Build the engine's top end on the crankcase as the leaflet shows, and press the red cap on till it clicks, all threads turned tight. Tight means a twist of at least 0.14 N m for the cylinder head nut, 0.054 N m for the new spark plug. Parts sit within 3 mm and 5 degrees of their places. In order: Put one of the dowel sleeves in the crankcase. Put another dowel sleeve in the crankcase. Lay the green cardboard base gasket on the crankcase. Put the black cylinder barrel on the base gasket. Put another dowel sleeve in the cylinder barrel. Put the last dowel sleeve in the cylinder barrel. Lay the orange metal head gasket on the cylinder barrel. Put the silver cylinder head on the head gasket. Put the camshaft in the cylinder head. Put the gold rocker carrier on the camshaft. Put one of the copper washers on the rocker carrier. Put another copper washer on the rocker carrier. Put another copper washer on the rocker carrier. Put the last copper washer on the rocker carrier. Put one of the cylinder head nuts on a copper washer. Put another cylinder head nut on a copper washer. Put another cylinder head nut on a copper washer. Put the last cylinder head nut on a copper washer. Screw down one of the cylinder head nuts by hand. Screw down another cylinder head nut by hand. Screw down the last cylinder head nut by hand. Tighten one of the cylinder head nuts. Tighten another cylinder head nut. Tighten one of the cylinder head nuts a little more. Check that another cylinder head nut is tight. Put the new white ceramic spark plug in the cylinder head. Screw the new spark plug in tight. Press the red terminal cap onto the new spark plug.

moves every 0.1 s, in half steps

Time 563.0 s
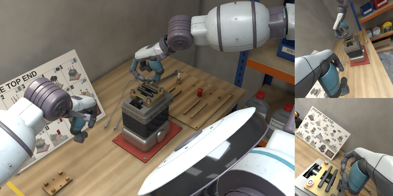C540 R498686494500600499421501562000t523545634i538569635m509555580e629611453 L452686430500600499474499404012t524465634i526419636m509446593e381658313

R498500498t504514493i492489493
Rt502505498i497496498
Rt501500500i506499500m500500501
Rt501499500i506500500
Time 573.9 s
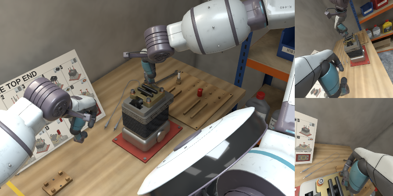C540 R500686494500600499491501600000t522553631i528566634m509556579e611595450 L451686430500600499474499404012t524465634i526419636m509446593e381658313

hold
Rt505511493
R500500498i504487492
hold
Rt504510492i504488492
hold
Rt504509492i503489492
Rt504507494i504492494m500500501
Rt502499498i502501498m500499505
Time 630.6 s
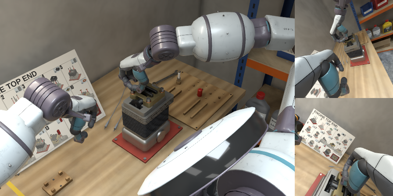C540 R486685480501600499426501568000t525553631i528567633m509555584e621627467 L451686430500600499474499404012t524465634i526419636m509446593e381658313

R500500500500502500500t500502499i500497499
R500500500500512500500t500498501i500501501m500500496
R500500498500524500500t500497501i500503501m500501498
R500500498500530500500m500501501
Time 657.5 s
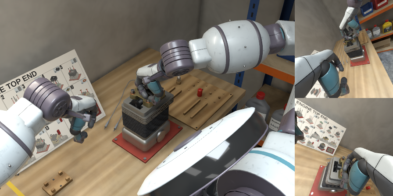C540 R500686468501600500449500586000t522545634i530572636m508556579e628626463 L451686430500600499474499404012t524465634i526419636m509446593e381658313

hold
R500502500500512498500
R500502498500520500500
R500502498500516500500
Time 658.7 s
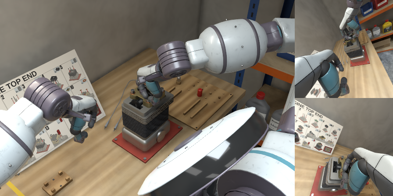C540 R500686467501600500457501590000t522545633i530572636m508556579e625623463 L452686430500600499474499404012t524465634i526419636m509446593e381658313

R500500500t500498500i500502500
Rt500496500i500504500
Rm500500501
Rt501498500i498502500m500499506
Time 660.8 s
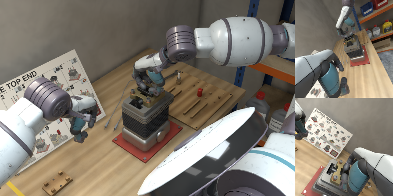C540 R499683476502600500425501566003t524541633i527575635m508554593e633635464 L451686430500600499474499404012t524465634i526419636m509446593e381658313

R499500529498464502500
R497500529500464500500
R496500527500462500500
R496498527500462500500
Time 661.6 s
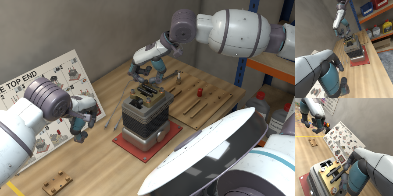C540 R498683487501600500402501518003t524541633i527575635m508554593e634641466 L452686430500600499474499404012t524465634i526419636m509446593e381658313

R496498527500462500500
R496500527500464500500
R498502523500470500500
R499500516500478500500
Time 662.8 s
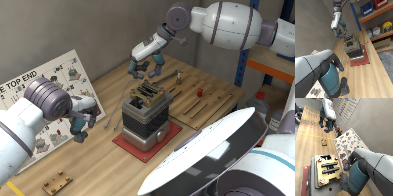C540 R497683493501600500401501488003t524541633i527575635m508554593e629640468 L451686430500600499474499404012t524465634i526419636m509446593e381658313

hold
R500506502498500500500
R503514504
R503516504
R502514502
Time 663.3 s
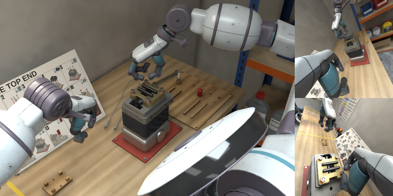C540 R497685494501600499401501488003t524541633i527575635m508554593e629641468 L451686430500600499474499404012t524465634i526419636m509446593e381658313

R500508500
hold
hold
hold
Rt500504500i500497500
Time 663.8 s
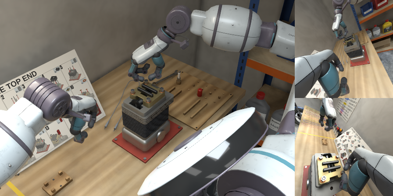C540 R497686494501600499401501488003t524541633i527575635m508554593e629641468 L451686430500600499474499404012t524465634i526419636m509446593e381658313

Rt500505500i500495500
hold
Rt500504500i500498500
Rt501500500i500500499
Rt501505497i501493497m500500498
Rt502512493i503487493m500499496
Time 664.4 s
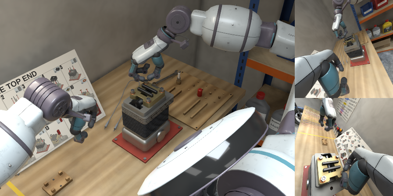C540 R497686494501600499401501488000t524546634i527572636m509554592e629641468 L451686430500600499474499404012t524465634i526419636m509446593e381658313

Rt503517490i504482490
Rm500500496
Rt503518489i504481489m500500496
Rm500500496
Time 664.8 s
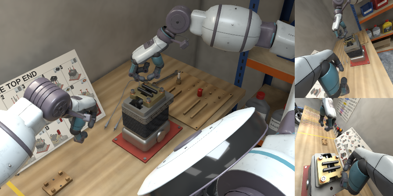C540 R497686494501600499401501488000t524546634i527572636m509554587e629641468 L451686430500600499474499404012t524465634i526419636m509446593e381658313

Rm500500496
Rm500500496
hold
Rm500500496
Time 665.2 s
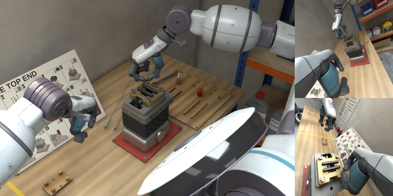C540 R497686494501600499401501488000t524546634i527572636m509553582e629641468 L451686430500600499474499404012t524465634i526419636m509446593e381658313

hold
hold
Rm500502499
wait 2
R502500500500506500500
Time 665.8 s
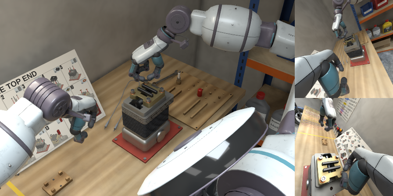C540 R497686494501600499401501488000t524546634i527572636m509555579e629641468 L451686430500600499474499404012t524465634i526419636m509446593e381658313

R502500500500518500500
R502500500500528500500
R504500499500532500500
R504500501500526502500
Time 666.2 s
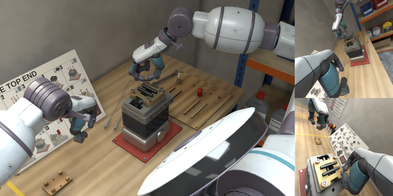C540 R497686494501600499400501507000t523546634i527572636m509555579e631641467 L451686429500600499474499404012t524465634i526419636m509446593e381658313

R502500502500514502500
hold
hold
R502500500500512500500e504506499
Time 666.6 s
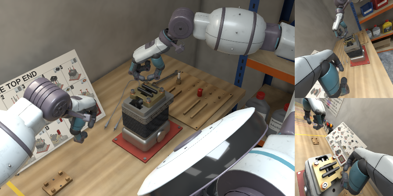C540 R497686494500600499401500511000t523546634i527572636m509555579e632641467 L451686429500600499474499404012t524465634i526419636m509446593e381658313

R504500499500526500500
R504500499500532500500
R504500499500530500500
R502500500500520500500
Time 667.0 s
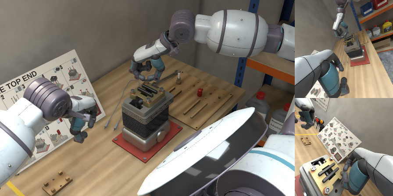C540 R497686494500600499405501531000t522546634i527572636m509555579e634641466 L451686429500600499474499404012t524465634i526419636m509446593e381658313

hold
hold
hold
R502500500500516500500
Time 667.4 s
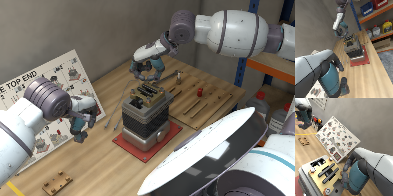C540 R497686494500600499406501533000t522546634i527572636m509555579e634641466 L451686430500600499474499404012t524465634i526419636m509446593e381658313

R502500500500528500500
R502500500500524500500
hold
hold
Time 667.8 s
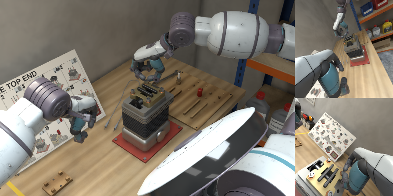C540 R498686494500600499411501545000t522546634i527572636m509555579e634640465 L451686430500600499474499404012t524465634i526419636m509446593e381658313

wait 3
R502502500
hold
hold
Rt503510495i502490495
Rt500501500i500499500
Rt500499500i500501500
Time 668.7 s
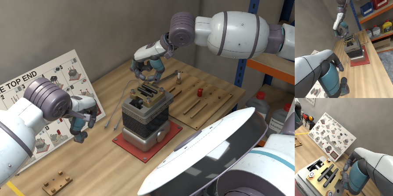C540 R498686494500600499411501545000t522546634i527572636m509555579e634640465 L451686430500600499474499404012t524465634i526419636m509446593e381658313

hold
Rt500498500i500501500
Rt500498500i500502500
Rt500496500i499504500
Ri499504500
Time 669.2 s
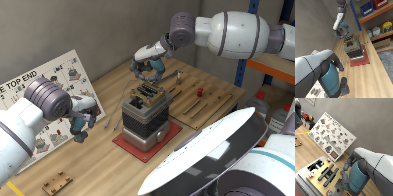C540 R498686494500600499411501546003t522542634i527576636m509555579e634640465 L452686430500600499474499404012t524465634i526419636m509446593e381658313

Rt501498500i500501500m500499504
Rm500499508
Rt502500500m500498509
Rm500500508
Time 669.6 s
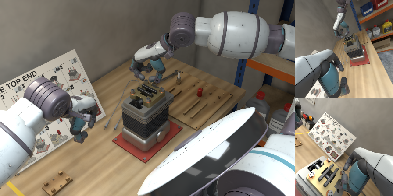C540 R498686494500600499411501546003t523541634i527576636m509554588e634640465 L451686430500600499474499404012t524465634i526419636m509446593e381658313

Rm500500506
hold
hold
R500492498i500499499
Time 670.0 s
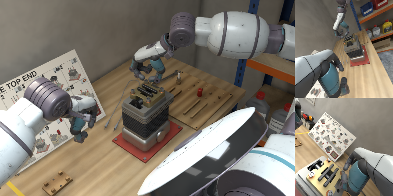C540 R498686494500600499411501546004t524541634i527576636m509554592e634640465 L451686430500600499474499404012t524465634i526419636m509446593e381658313

R502486498500502500500
R509484492500512500500
R520488485500522500500
R529492477500532500500
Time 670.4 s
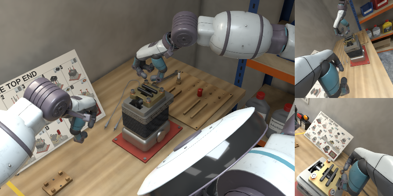C540 R500683492500600499416500555003t524541634i527575635m509554592e636640464 L451686430500600499474499404012t524465634i526419636m509446593e381658313

R532496472500536498500
R532498470500538498500
R532500470500540498500e511506494
R532500472500540498500
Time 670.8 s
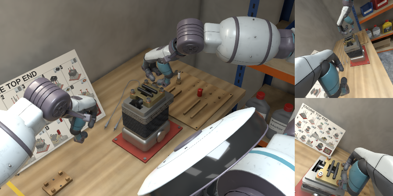C540 R507683486500600499435501576003t524541634i527575635m509554592e639642462 L451686429500600499474499404012t524465634i526419636m509446593e381658313

R530498475500538498500
R525498478502532498500
R517500483502522498500
R509502490500512498500
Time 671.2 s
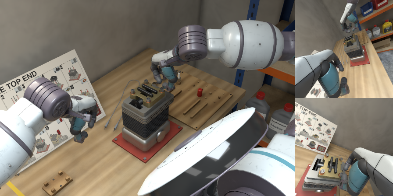C540 R512683481500600500451500587003t524541634i527575635m509554592e640641461 L451686429500600499474499404012t524465634i526419636m509446593e381658313

hold
R500500500
hold
hold
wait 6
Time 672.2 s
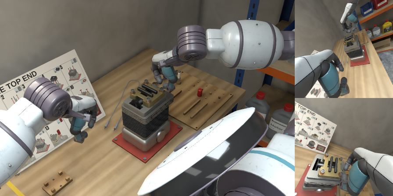C540 R512683481501600499452501588003t524541634i527575635m509554592e640640461 L451686430500600499474499404012t524465634i526419636m509446593e381658313

R500508500
R498514500
R498518500
R500514500
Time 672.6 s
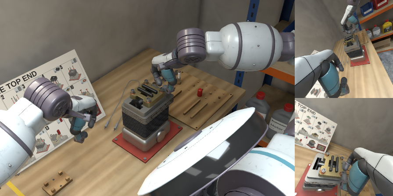C540 R512685481501600499452501588003t524541634i527575635m509554592e640641461 L451686430500600499474499404012t524465634i526419636m509446593e381658313

R500508498
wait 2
R500500500
Rt500502499i500499500
Rt500505499i500496500
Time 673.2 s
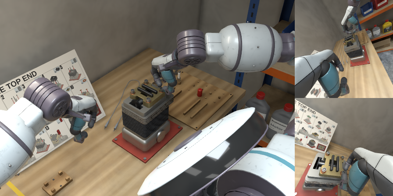C540 R512686481501600499452501588002t524542633i527575635m509554592e640641462 L451686430500600499474499404012t524465634i526419636m509446593e381658313

Rt500505500
Ri500495500
Rt500498500i500495500
Rt501502498i501497498
Rt502509494i502491494m500500497
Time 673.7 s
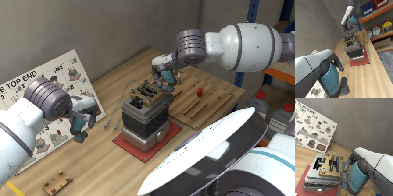C540 R512686481500600499452501588000t524544633i527571636m509554592e640641462 L451686430500600499474499404012t524465634i526419636m509446593e381658313

Rt502517491i503486490m500499496
Rt502518491i503484490
Rt503518491i504483490m500500496
Rm500500496
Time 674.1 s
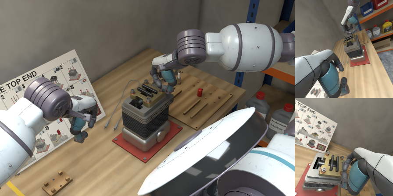C540 R512686481500600499452501588000t524545633i529572636m509553588e640641462 L452686430500600499474499404012t524465634i526419636m509446593e381658313

Rm500500496
Rt503518490m500500496
hold
Rm500500496
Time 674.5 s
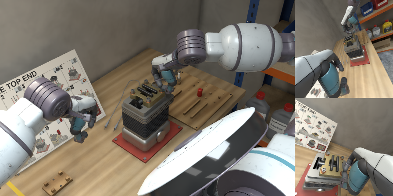C540 R512686481500600499452501588000t524545633i527572636m509554583e640641462 L451686430500600499474499404012t524465634i526419636m509446593e381658313

hold
Rm500501497
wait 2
Rm500502499
R500502500500502500500
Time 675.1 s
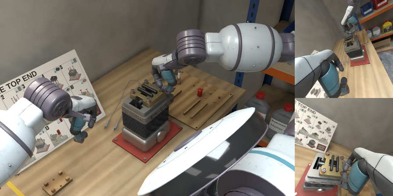C540 R512686481501600499452501588000t524545633i527572636m509555579e640641462 L451686430500600499474499404012t524465634i526419636m509446593e381658313

R500502500500512500500
R500502500500524500500
R500502498500530500500
R500502498500530500500
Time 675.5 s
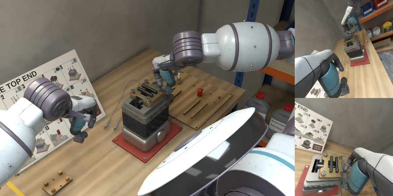C540 R512686481500600499465501594000t522545633i527572636m509556578e637637462 L451686429500600499474499404012t524465634i526419636m509446593e381658313

R500502500502520498500
hold
R502502500500502500500
hold
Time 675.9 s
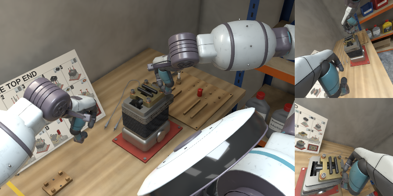C540 R512686481501600500473500596000t522545633i527572636m509556578e635633462 L451686429500600499474499404012t524465634i526419636m509446593e381658313

hold
R500502500500516500500
R500502498500530500500e470468505
R500502498500524498500
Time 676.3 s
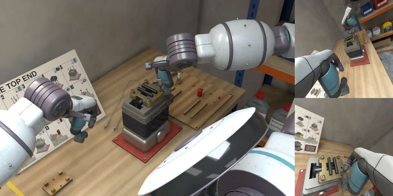C540 R512686481500600500482500598000t522545633i527572636m509556578e632630462 L452686429500600499474499404012t524465634i526419636m509446593e381658313

R500502500500510498500
hold
hold
Rt503510495i502491495
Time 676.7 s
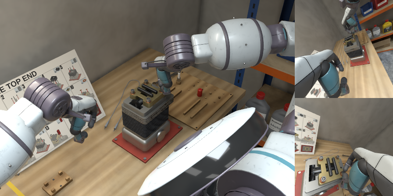C540 R512686481501600499486501599000t522545633i527572636m509556578e631629462 L452686429500600499474499404012t524465634i526419636m509446593e381658313

Rt499500500i500499500
Rt500499500i500501500
hold
Rt500498500i500502500
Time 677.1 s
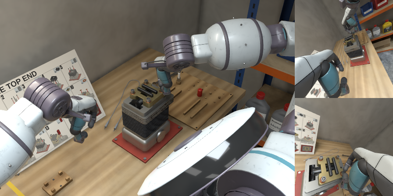C540 R512686481501600499487501599000t521544633i527572636m509556578e631629462 L451686430500600499474499404012t524465634i526419636m509446593e381658313

Rt500498500i500502500
Rt500497500i499503500m500500502
Rt501498500m500499507
Rt502499500m500498509
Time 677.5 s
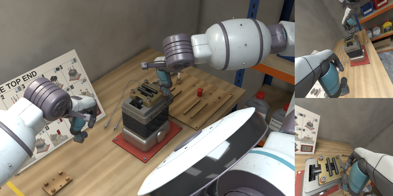C540 R512686481501600499487501599004t522542633i526575636m509556581e631629462 L451686430500600499474499404012t524465634i526419636m509446593e381658313

Rm500498509
Rt502500500i500500499m500500507
Rm500500505
hold
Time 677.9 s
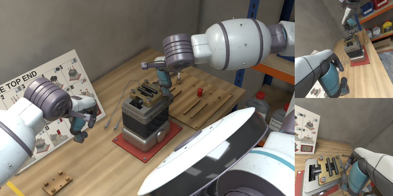C540 R512686481501600499487501599004t524541633i526576635m509554591e631628462 L451686430500600499474499404012t524465634i526419636m509446593e381658313

hold
R500476498m500500501
R500456498
R500462498
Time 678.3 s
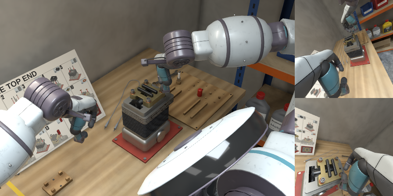C540 R512682481501600499487501599003t524541633i526576635m509554593e631627462 L451686430500600499474499404012t524465634i526419636m509446593e381658313

R500486500
hold
hold
hold
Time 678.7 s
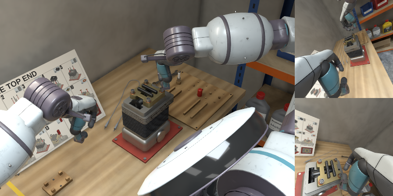C540 R512680481501600499487501599003t524541633i526576635m509554593e631626461 L451686430500600499474499404012t524465634i526419636m509446593e381658313

hold
Rt500499501i499501503
Rt500491509i497512513
Rt500476518i495532519
Rt499459519i496545514
